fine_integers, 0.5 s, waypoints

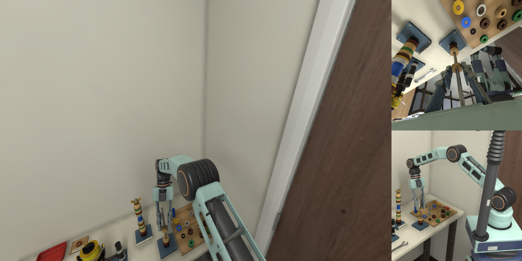R 377 395 144, -44 -15 -88, 32 -95 0, 30. Base. Camera 11 156 800, 90 21 -38, 22 -97 0
37721,39467,14378,29347,4900,-7297,2976,0,0,0

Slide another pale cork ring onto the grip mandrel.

37896,39532,8207,28644,4785,-9097,2569,-12,-8,0
